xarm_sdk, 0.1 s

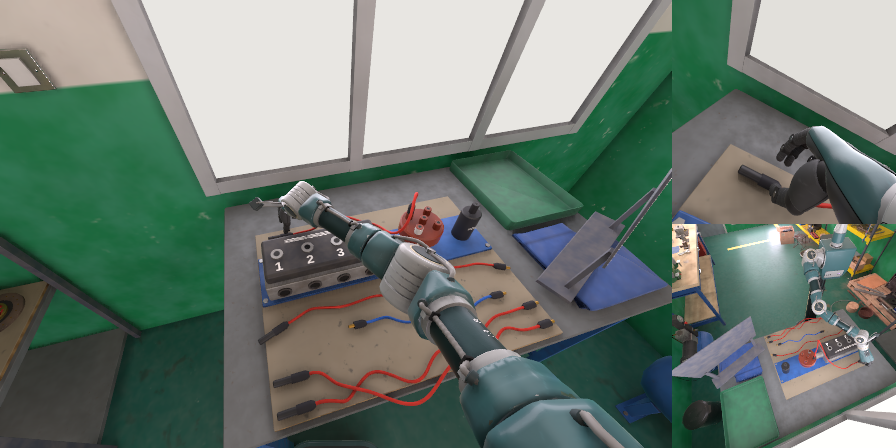R 689 156 70, -3 20 -98, 97 23 2, 31, tips 15 23 124, 24 69 125, 7 70 125, -10 41 66, -21 39 59. Base. Camera 134 -1 681, 67 0 -74, -1 -100 0
arm.set_servo_cartesian([688.7, 156.0, 70.3, 178.9, -11.4, 103.4])
arm.set_gripper_position(277)
arm.move_thumb(14.8, 23.5, 123.9)
arm.move_index(23.9, 69.4, 124.8)
arm.move_middle(6.7, 70.2, 125.0)
arm.move_ring(-9.5, 40.6, 65.6)
arm.move_little(-21.3, 38.5, 59.2)
base.move(0.0, 0.0, 0.0)

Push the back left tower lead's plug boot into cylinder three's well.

arm.set_servo_cartesian([690.3, 155.7, 60.5, 178.7, -11.4, 103.4])
arm.move_thumb(14.7, 23.5, 123.9)
arm.move_ring(-9.5, 40.3, 65.0)
arm.move_little(-21.2, 38.6, 59.2)
base.move(-0.1, 0.2, 0.0)
